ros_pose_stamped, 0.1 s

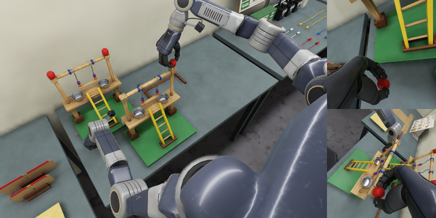R 588 -98 384, 0 -24 -97, -2 97 -24, 23, tips 15 26 125, 24 64 125, 6 64 125, -10 43 56, -22 42 51. L 599 306 64, -19 -12 -97, -84 -50 23, 22, tips 14 -27 124, 24 -62 125, 6 -66 125, -9 -40 61, -20 -39 55. Base. Camera 75 316 951, 48 -34 -81, -59 -81 -1
right_pose: {position: {x: 0.5875, y: -0.0979, z: 0.3844}, orientation: {x: -0.010, y: 0.993, z: -0.120, w: 0.001}}
right_gripper: {position: 0.0232}
right_thumb: {thumb_x: 0.0146, thumb_y: 0.0260, thumb_z: 0.1245}
right_index: {index_x: 0.0238, index_y: 0.0641, index_z: 0.1251}
right_middle: {middle_x: 0.0060, middle_y: 0.0644, middle_z: 0.1247}
right_ring: {ring_x: -0.0099, ring_y: 0.0426, ring_z: 0.0559}
right_little: {little_x: -0.0216, little_y: 0.0415, little_z: 0.0512}
left_pose: {position: {x: 0.5995, y: 0.3061, z: 0.0639}, orientation: {x: 0.864, y: -0.490, z: -0.052, w: 0.101}}
left_gripper: {position: 0.0220}
left_thumb: {thumb_x: 0.0145, thumb_y: -0.0269, thumb_z: 0.1242}
left_index: {index_x: 0.0241, index_y: -0.0621, index_z: 0.1255}
left_middle: {middle_x: 0.0061, middle_y: -0.0658, middle_z: 0.1250}
left_ring: {ring_x: -0.0095, ring_y: -0.0401, ring_z: 0.0613}
left_little: {little_x: -0.0204, little_y: -0.0393, little_z: 0.0551}
base: {forward: 0.0000, left: 0.0000, turn_left: 0.000}

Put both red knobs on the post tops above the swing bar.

right_pose: {position: {x: 0.5870, y: -0.0980, z: 0.3847}, orientation: {x: -0.010, y: 0.993, z: -0.121, w: 0.001}}
right_gripper: {position: 0.0084}
right_thumb: {thumb_x: 0.0151, thumb_y: 0.0381, thumb_z: 0.1219}
right_index: {index_x: 0.0228, index_y: 0.0590, index_z: 0.1241}
right_middle: {middle_x: 0.0063, middle_y: 0.0575, middle_z: 0.1224}
right_ring: {ring_x: -0.0101, ring_y: 0.0421, ring_z: 0.0562}
right_little: {little_x: -0.0212, little_y: 0.0415, little_z: 0.0513}
left_pose: {position: {x: 0.5998, y: 0.2973, z: 0.1190}, orientation: {x: 0.846, y: -0.522, z: 0.001, w: 0.106}}
left_gripper: {position: 0.0070}
left_thumb: {thumb_x: 0.0165, thumb_y: -0.0401, thumb_z: 0.1212}
left_index: {index_x: 0.0228, index_y: -0.0538, index_z: 0.1227}
left_middle: {middle_x: 0.0056, middle_y: -0.0610, middle_z: 0.1231}
left_ring: {ring_x: -0.0095, ring_y: -0.0402, ring_z: 0.0591}
left_little: {little_x: -0.0204, little_y: -0.0393, little_z: 0.0531}
base: {forward: 0.0001, left: -0.0001, turn_left: 0.000}
